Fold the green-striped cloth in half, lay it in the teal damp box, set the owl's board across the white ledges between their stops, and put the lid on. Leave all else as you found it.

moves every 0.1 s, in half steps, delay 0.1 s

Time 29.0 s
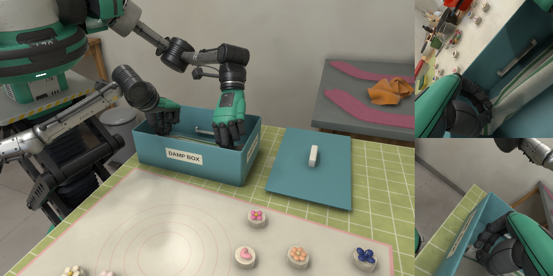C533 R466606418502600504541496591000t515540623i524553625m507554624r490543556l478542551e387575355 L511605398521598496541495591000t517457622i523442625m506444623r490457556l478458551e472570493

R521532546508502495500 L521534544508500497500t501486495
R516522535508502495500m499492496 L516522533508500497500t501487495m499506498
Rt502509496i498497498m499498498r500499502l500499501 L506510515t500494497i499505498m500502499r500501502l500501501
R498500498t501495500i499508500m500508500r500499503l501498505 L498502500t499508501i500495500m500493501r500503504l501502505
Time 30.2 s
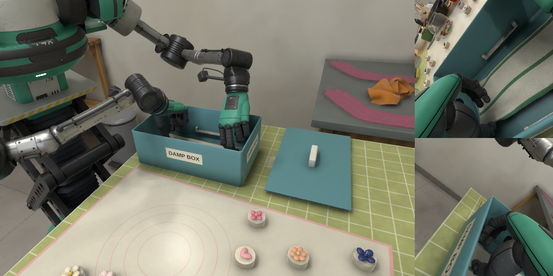C533 R469607425503600507541492591032t515523624i524570625m506570625r490540566l479539559e390575357 L514606404522597498541492591031t515476625i524430625m506430625r490459565l478461560e472568496

R498476496 L499476494
L500492498
hold
hold
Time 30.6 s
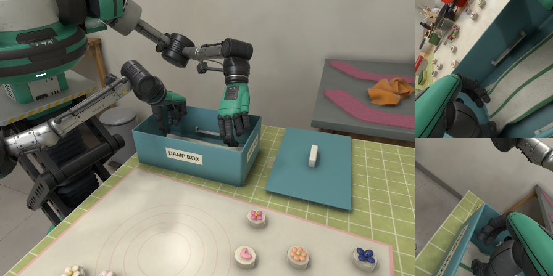C533 R468603424502600505541494591032t515523624i524570625m506570625r490540566l479539559e390574357 L513601403521598496541495591031t515476625i524430625m506430625r490459566l478461560e473568496

R498478498498500500500 L498480498498500502500t500505500i500495500m500495500
R497452494496500502500 L498458496496500502500t500511500i500489500m500489500
R495426486494500503500 L495434494496502502500t500516500i500485500m500484500
R487416475492500503500 L494422501494502503500t500518500i500483500m500483500
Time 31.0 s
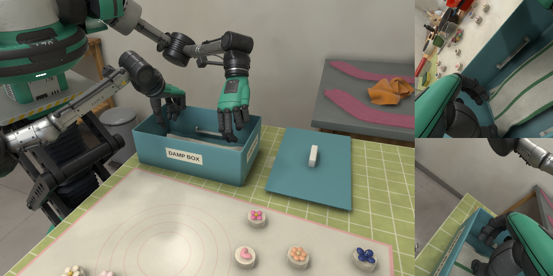C533 R468593422501600503542497591032t515523624i524570625m506570625r490540566l479539559e393571355 L513593403520598494541497591051t515486625i524420625m506420625r490459566l478461560e475566495

R474432446494500503500 L487432532497500506500t500518500i500482500m500483500
R463460419 L481456566501500510500t500514500i500489500m500486500
R456480406 L477480587503500510500i500492500m500492500
R453490402 L476494595505500512500i500497500
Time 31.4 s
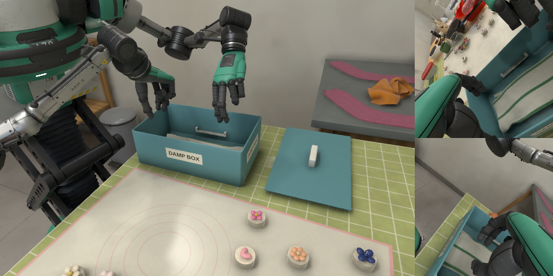C533 R461583407501600500542499591032t515523624i524570625m506570625r490540566l479539559e388568345 L509583415515599493541500591089t515505625i524402625m506401626r490459566l478461560e473562506

R453494400 L476500597505500512500
R453494400 L476502597505500512500e459480573
R453494400 L476502597505500512500e454488561
R455494398 L476504595505502512500
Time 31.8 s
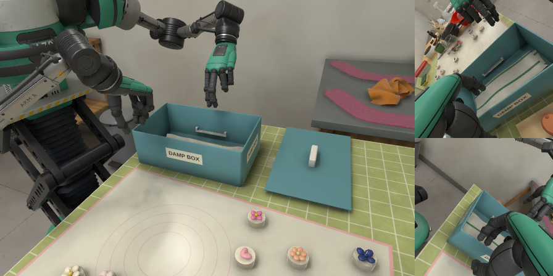C533 R451581385501600500542499591032t515523624i524570625m506570625r490540566l479539559e372567335 L503583436507600496541501591090t515506625i524401625m506401626r490459566l478461560e464558522

R455494398 L478510593507502511500
R455496402 L479522585507500511500
R458496408 L486544560
R463496419 L493560533
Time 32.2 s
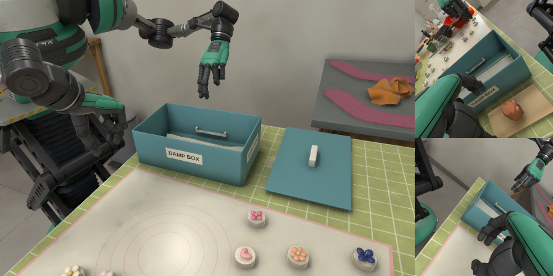C533 R441579364501600500542499591032t515523624i524570625m506570625r490540566l479539559e358562329 L499588453500600498541501591090t515506625i524401625m506401626r490459566l478461560e453560528

R474496442 L497556514
R484498465 L498542504
R494498485 L500522502
hold
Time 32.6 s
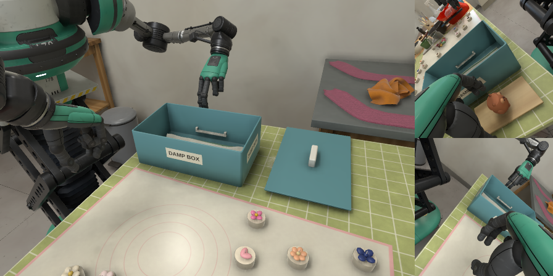C533 R437579355500600500542500591032t515523624i524570625m506570625r490540566l479539559e353560327 L499597455500600499541501591090t515506625i524401625m506401626r490459566l478461560e450562529

hold
hold
L492506485
L487514471500498502500
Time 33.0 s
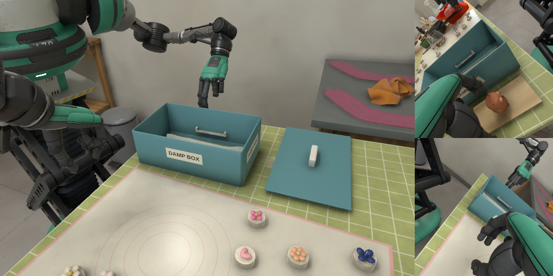C533 R437579355500600500542500591032t515523624i524570625m506570625r490540566l479539559e353560327 L498598454500600499541501591090t515506625i524401625m506401626r490459566l478461560e450563528

L489528475
L493544487
L497550494
L498546498
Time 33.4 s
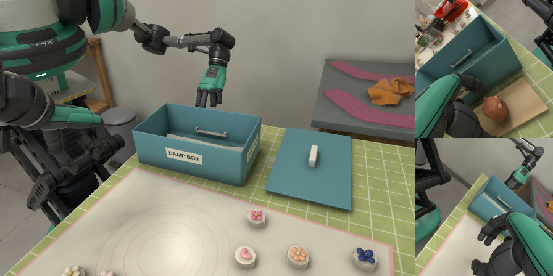C533 R437579355500600500542500591032t515523624i524570625m506570625r490540566l479539559e353560327 L496606450499600500540501591090t515506625i524401625m506401626r490459566l478461560e449565527

L497534494
L495522492
L497514492
L497516494
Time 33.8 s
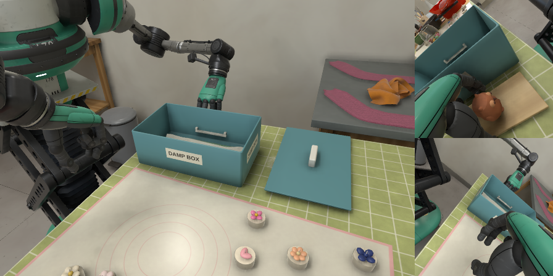C533 R437579355500600500542500591032t515523624i524570625m506570625r490540566l479539559e353560327 L496612449499600499540501591090t515506625i524401625m506401626r490459566l478461560e448566526

L498518498
L498516500m500499499
L500510500m500499499
hold
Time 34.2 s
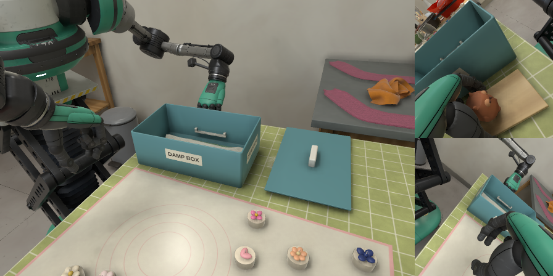C533 R437579355500600500542500591032t515523624i524570625m506570625r490540566l479539559e353560327 L496615448499600499541501591090t515506625i524401625m506401625r490459566l478461560e448567525

Lm500499500
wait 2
L500504500
L500506500m500499501
L500508500
R500500500
Lt500500499
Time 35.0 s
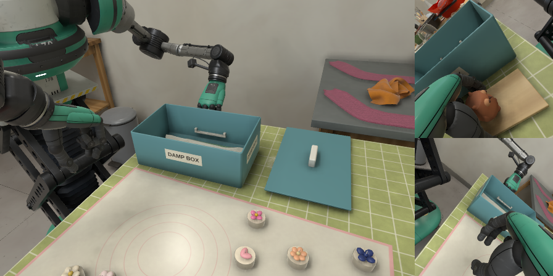C533 R437579355500600500542500591032t515523624i524570625m506570625r490540566l479539559e353560327 L496615448499600498540502591090t515506625i524401625m507401625r490459566l478461560e448567525

Lm499498501
L500506500t500498500i500503500m499503501
L500504500i500501500m499501500
L500502500t500486502i500506501m500508500r500500498l501500498
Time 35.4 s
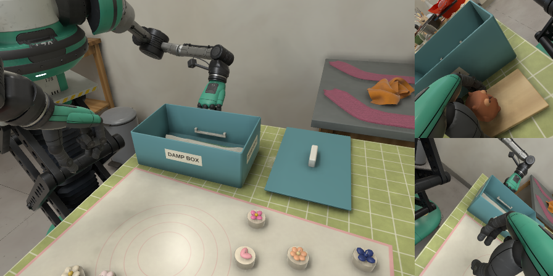C533 R437579355500600500542500591032t515523624i524570625m506570625r490540566l479539559e353560327 L496615448499600498541502591088t515505624i524403626m507402625r490459566l478461560e448567525

L500500502t501474502i499511502m500513500r500500497l501500497
L500502502t501470500i499514501m500515500
L500506500t501479500i499508501m500509500r500500497l501500497
L500510500500500500500t501482500i500507500r500500497
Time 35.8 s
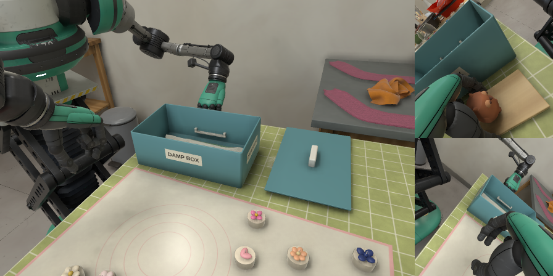C533 R437579355500600500542500591032t515523624i524570625m506570625r490540566l479539559e353560327 L496615448500600499541501591075t515497626i523407626m507407625r490460563l479461557e448567525

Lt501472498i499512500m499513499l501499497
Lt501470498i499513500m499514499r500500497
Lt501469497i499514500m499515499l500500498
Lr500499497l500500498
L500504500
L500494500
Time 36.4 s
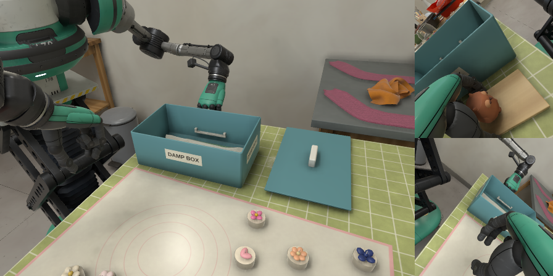C533 R437579355500600500542500591032t515523624i524570625m506570625r490540566l479539559e353560327 L496615448500600499541501591074t515497625i523408626m506408625r490459558l479460553e448567525

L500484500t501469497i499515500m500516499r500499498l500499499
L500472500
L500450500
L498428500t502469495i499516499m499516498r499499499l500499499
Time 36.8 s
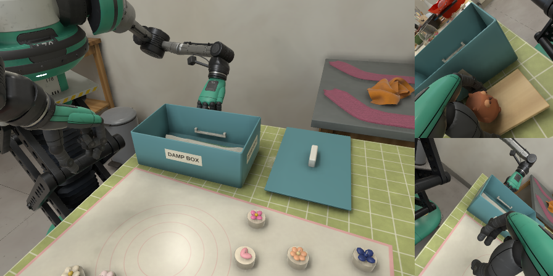C533 R437579355500600500542500591032t515523624i524570625m506570625r490540566l479539559e353560327 L496611448499600499540501591047t515480625i523417626m506418625r490458556l479459551e449566526

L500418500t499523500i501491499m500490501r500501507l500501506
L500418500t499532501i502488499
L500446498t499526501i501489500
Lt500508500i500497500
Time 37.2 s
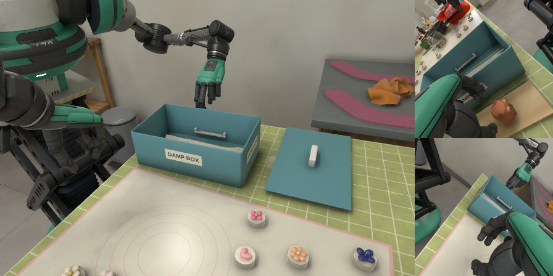C533 R437579355500600500542500591032t515523624i524570625m506570625r490540566l479539559e353560327 L496594448500600499541501591066t515493624i524412625m506413625r490459562l478460557e452562527

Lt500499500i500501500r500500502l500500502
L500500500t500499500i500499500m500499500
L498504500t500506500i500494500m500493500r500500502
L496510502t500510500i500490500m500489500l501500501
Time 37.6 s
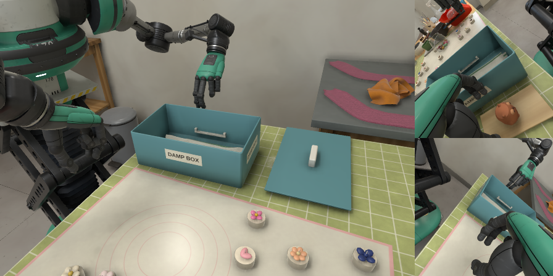C533 R437579355500600500542500591032t515523624i524570625m506570625r490540566l479539559e353560327 L496593448499600499541501591070t515496624i524410625m506411625r490459565l478461559e452562527

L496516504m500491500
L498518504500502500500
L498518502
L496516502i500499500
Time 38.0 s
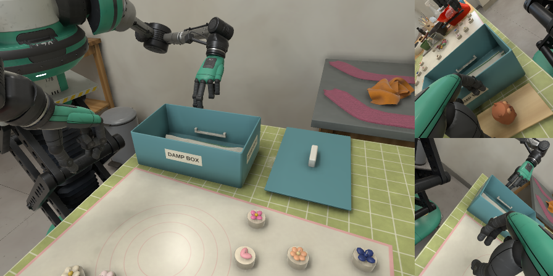C533 R437579355500600500542500591032t515523624i524570625m506570625r490540566l479539559e353560327 L495597449499600499541501591090t515506624i524401625m506401625r490459566l479461559e451563527

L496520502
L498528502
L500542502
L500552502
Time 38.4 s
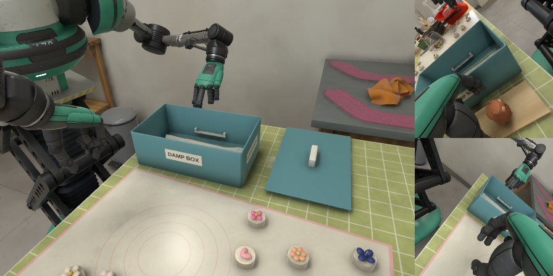C533 R437579355500600500542500591032t515523624i524570625m506570625r490540566l479539559e353560327 L495602449499600499541501591090t515506624i524400625m506401625r490459566l479461559e449565527

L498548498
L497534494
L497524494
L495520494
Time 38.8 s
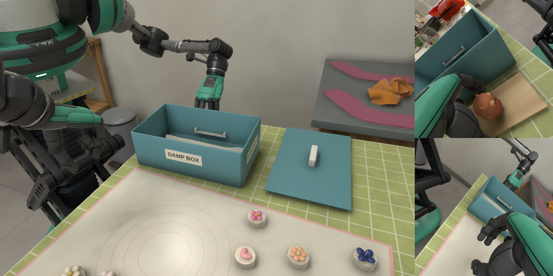C533 R437579355500600500542500591032t515523624i524570625m506570625r490540566l479539559e353560327 L494611448499600499541501591090t515506624i524400625m506401625r490459566l479461559e448567526

L498520496
L500518498
L500512500
hold
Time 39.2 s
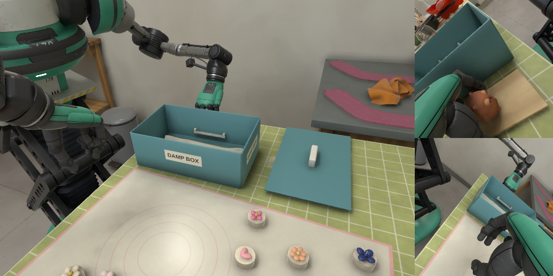C533 R437579355500600500542500591032t515523624i524570625m506570625r490540566l479539559e353560327 L494615448499600499541502591090t515506624i524400625m507401625r490459566l479461559e447568526

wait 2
Lt500496500i500504500m500504500
L500502500t500493501i500503501m500504501
Lt501483502i500508502m500509501r500500498l500500498
Lt501473501i499513501m499515500r500500497
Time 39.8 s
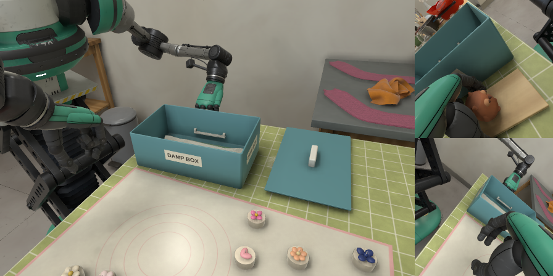C533 R437579355500600500542500591032t515523624i524570625m506570625r490540566l479539559e353560327 L494615448499600498541502591084t515502624i524403626m507402625r490459566l479461559e447568526

L500508502t501478501i499511501m499512500l500500497
L498512502t501476499i499510500m500511499r500500497
Lt501469498i499513501m500514499r500500497l501500498
L500512502l501499498
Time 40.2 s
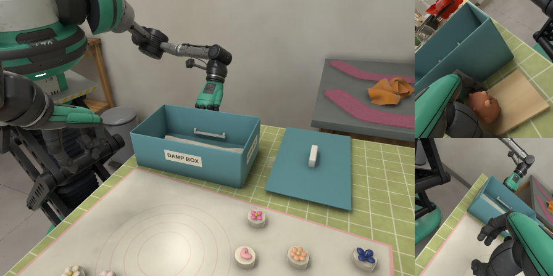C533 R437579355500600500542500591032t515523624i524570625m506570625r490540566l479539559e353560327 L494615448500600499541501591075t515498625i523408626m506407625r491459562l479460556e447567526

Lt502468497i500514500m500515499r499500497l501499498
Ll500500498
L498506502
L498498502t501468497i499514500r500499497l500500498
L500490502
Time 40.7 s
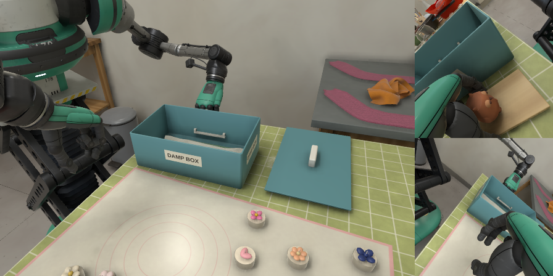C533 R437579355500600500542500591032t515523624i524570625m506570625r490540566l479539559e353560327 L494615448500600499541501591074t515497625i524408626m507407625r490459559l479460553e447567526

L500478500
L500456500i499515501m499516499r500499499l500499499
L498438500
L500426500
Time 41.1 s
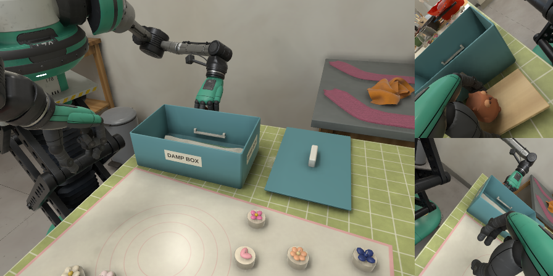C533 R437579355500600500542500591032t515523624i524570625m506570625r490540566l479539559e353560327 L494609448500600499541501591074t515496625i524407626m506407625r490458556l478459552e448565527

L500418500
L500416498
L500420496500498500500
L498440484500482500500
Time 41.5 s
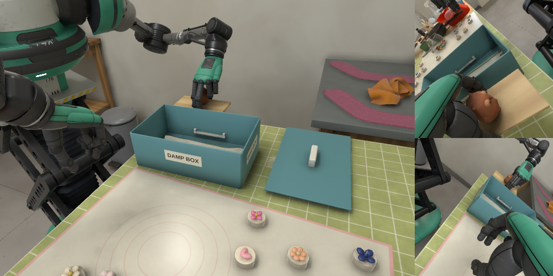C533 R437579355500600500542500591032t515523624i524570625m506570625r490540566l479539559e353560327 L494591448500600499541501591074t515496625i524407626m506407625r490458556l478459551e453562527

L497466470500464500500
L496486458500452500500
L493496454500446500500
L493498452500442500500
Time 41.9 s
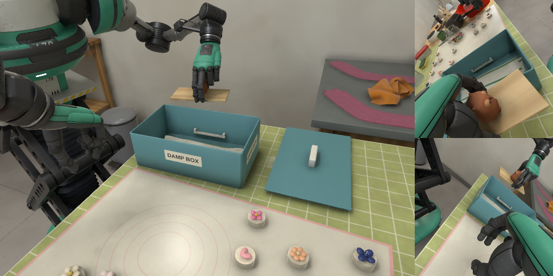C533 R437579355500600500542500591032t515523624i524570625m506570625r490540566l479539559e353560327 L493585441500600499514501599074t515496625i524407626m506407625r490458556l478459551e452563527

L493500450500442500500
L495500450500442498500
L495498450498442498500
L495498452498442500500e517520468
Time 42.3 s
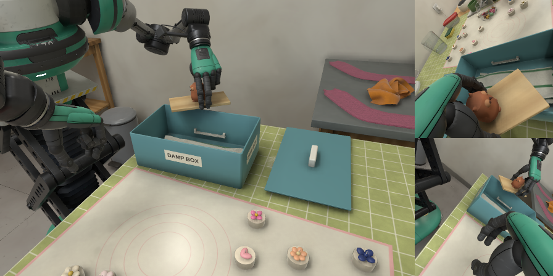C533 R437579355500600500542500591032t515523624i524570625m506570625r490540566l479539559e353560327 L492585430500600500471500596074t515496625i524407626m506407625r490458556l478459551e453565525

L495498452500442500500e523528455
L493498450500442498500e528532443
L493498450500442498500
L495500452500442500500
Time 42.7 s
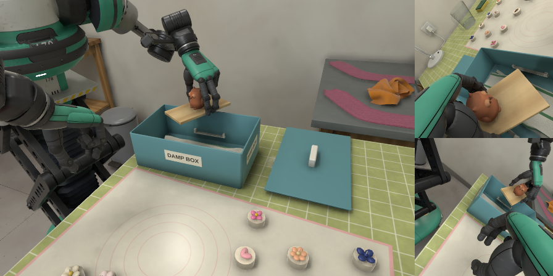C533 R437579355500600500542500591032t515523624i524570625m506570625r490540566l479539559e353560327 L491585419500600500433500574074t515496625i524407626m506407625r490458556l478459551e459571512

L497498454500444500500
L496498462500454500500
L497498472500468498500
L499498486500482498500
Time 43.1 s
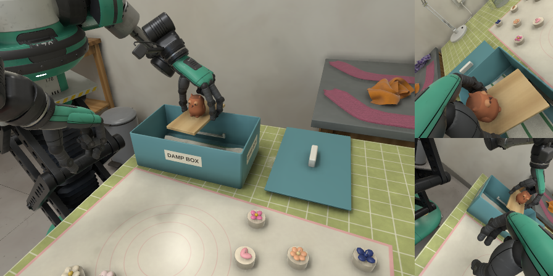C533 R437579355500600500542500591032t515523624i524570625m506570625r490540566l479539559e353560327 L490585410500600500410500544074t515496625i524407626m506407625r490458556l478459551e462578495

hold
hold
hold
L496518498498502502500
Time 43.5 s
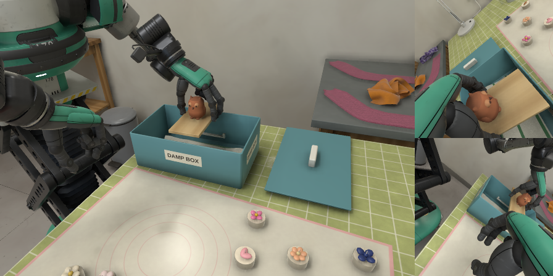C533 R437579355500600500542500591032t515523624i524570625m506570625r490540566l479539559e353560327 L490585409501600500408501540074t515496625i524407626m506407625r490458556l478459551e462578494

L492540497
L494556499500502500500
L498562500
L500560500
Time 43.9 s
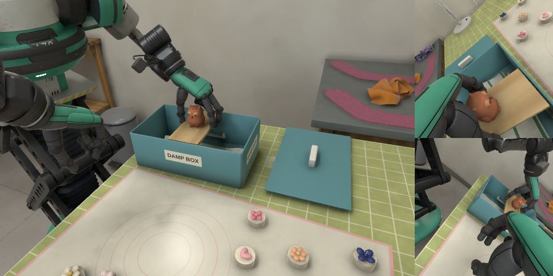C533 R437579355500600500542500591032t515523624i524570625m506570625r490540566l479539559e353560327 L489594408500600500409500541074t515496625i524407626m506407625r490458556l478459551e458580498

L498552500
L500538500
L500526502
L500520500
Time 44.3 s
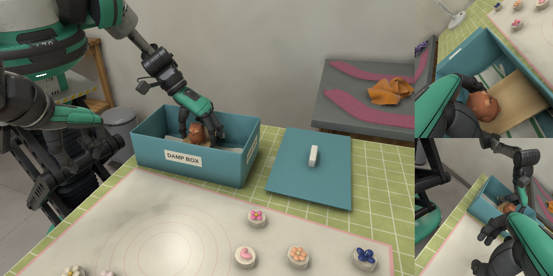C533 R437579355500600500542500591032t515523624i524570625m506570625r490540566l479539559e353560327 L489605408500600500409500541074t515496625i524407626m506407625r490458556l478459551e455580501

L498518500
L498510500t500470497i499516500m500516498r500499499
hold
hold
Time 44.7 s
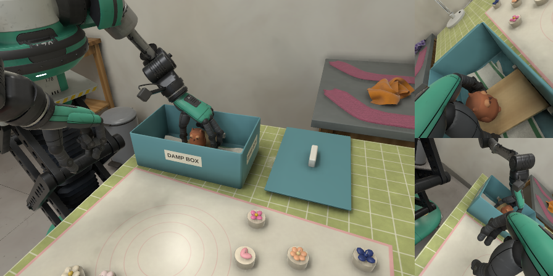C533 R437579355500600500542500591032t515523624i524570625m506570625r490540566l479539559e353560327 L489607408500600499409501541074t515496625i523407626m506407625r490457556l478459551e454580502

hold
Lt501476499i499511501m500512500
Lt500492500i500504500m500504500
Lt500501500i500499500m500499500
Lt500501500i500499500m500499500
Lt500501500i500498500m500498500
L500496500t500502500i500498500m500498500
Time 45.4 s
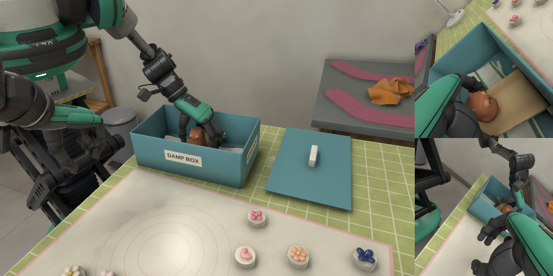C533 R437579355500600500542500591032t515523624i524570625m506570625r490540566l479539559e353560327 L489608408500600500409500541079t514499625i523405626m506405625r490457556l478459551e454580502

L500478500t500505500i500495500m500494500r500501502l500501501
L500456500t501499500i500502500m500503501r500503511l501502508
L500434500t501492499i500509499m500510500l501502508
L504420500t501490500i500510500m500512500
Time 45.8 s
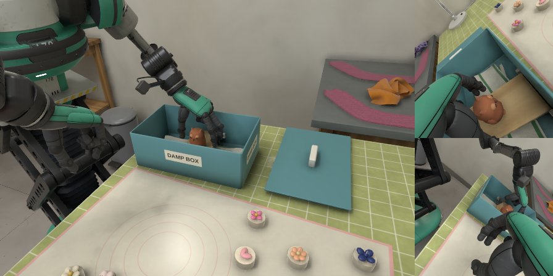C533 R437579355500600500542500591032t515523624i524570625m506570625r490540566l479539559e353560327 L489599409500600500409500541076t515499625i523407626m506407626r490460564l479461558e456580499

L521416494t500490500i500510500m500511500e538488464
L545422489t500489500i500512500m500512500
L575450484t500490500i500511500m500512500
L596480480t500491500i500511500m500512500
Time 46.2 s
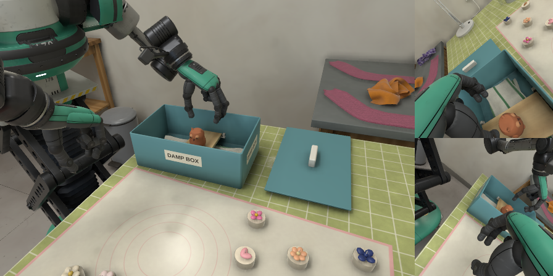C533 R437579355500600500542500591032t515523624i524570625m506570625r490540566l479539559e353560327 L498584406500600500409500541048t515486625i523422626m506423626r490460566l479461559e465577491

L604496479t500491500i500505500m500505500
L604500479t500496500i500506500m500505500
L604500479t500496500m500502500
L606500479t500496499i500503499m500503499r500500499
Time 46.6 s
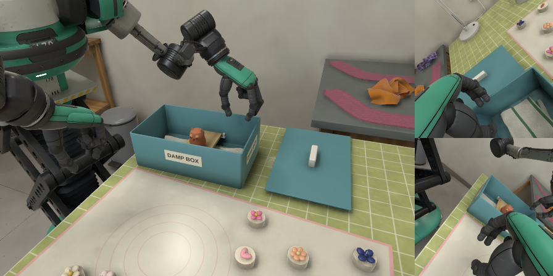C533 R437579355500600500542500591032t515523624i524570625m506570625r490540566l479539559e353560327 L521583402499600500409499541034t515478625i523429626m506430626r490460566l479461559e472573484

L606502479t501483496i499508498m500508497r500500497l500500498
L606504477t500499500i500501500m500501500r500499500l500500501
L606506479m500498501r500500501l500500501
L602512479
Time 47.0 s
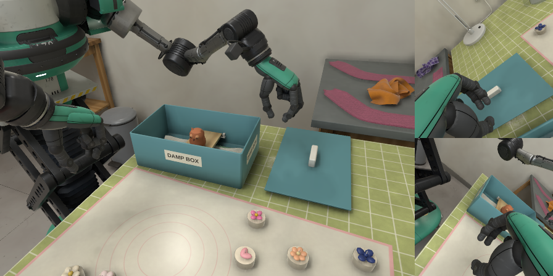C533 R437579355500600500542500591032t515523624i524570625m506570625r490540566l479539559e353560327 L544584397499600500409499541025t515473624i523432625m506433625r490460566l479461560e478566474

L587530483
L569548485
L549564491
L532572495
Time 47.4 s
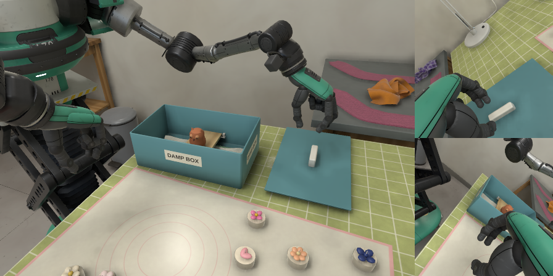C533 R437579355500600500542500591032t515523624i524570625m506570625r490540566l479539559e353560327 L560592394499600500409499541030t515476624i523431625m506431625r490460566l479461560e481561465

L520564498
L512546499
L504524500
hold
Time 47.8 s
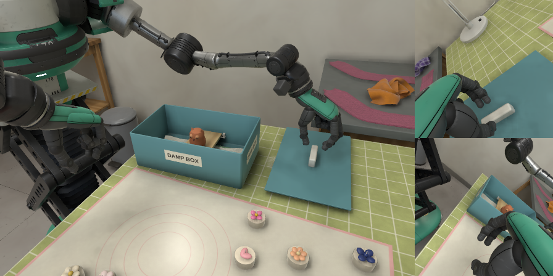C533 R437579355500600500542500591032t515523624i524570625m506570625r490540566l479539559e353560327 L563602393500600500409500541030t515476624i523431625m506431625r490460566l479461560e480562463

hold
hold
L500516500
L498530498
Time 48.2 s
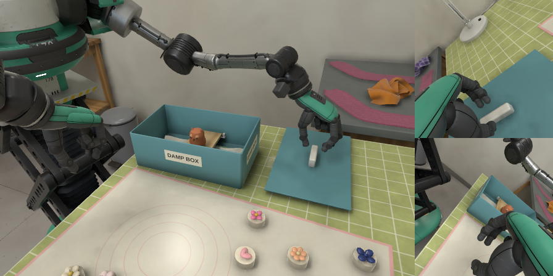C533 R437579355500600500542500591032t515523624i524570625m506570625r490540566l479539559e353560327 L563604393500600500409501541030t515476624i523431625m506431625r490460566l479461560e479562463

L498534498
L500530500t500496500i500503500m500503500
L500520500t500494500i500505500m500505500
Li500505500m500505500
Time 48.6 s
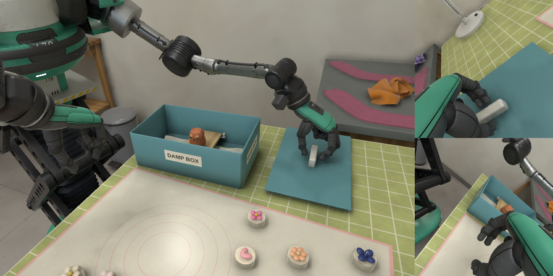C533 R437579355500600500542500591032t515523624i524570625m506570625r490540566l479539559e353560327 L563610393500600500409500541024t515473625i523434625m506433625r490460566l479461560e478563462

L498500500t500495500i500505500m500505500
L498502500t500496500i500505500m500505500
Lt500496500i500505500m500505500
L500502500t500495500i500505500m500505500
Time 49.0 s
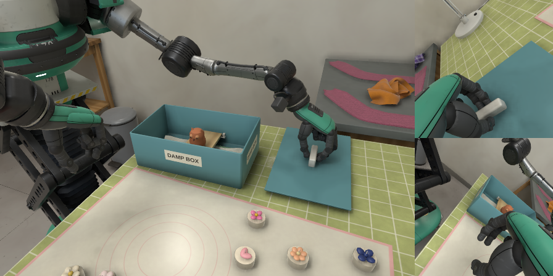C533 R437579355500600500542500591032t515523624i524570625m506570625r490540566l479539559e353560327 L563611393501600500409501541014t515468625i524439626m506439626r490460566l479461560e478564462

Lt500495499i500503499m500502499
Lt501484494i499507497m499506496r500500498l500500498
Lt503475489i498512495m499511494r500500497
L500502500t503472488i498514495m499513494l501500497
Lr500500497l501499497
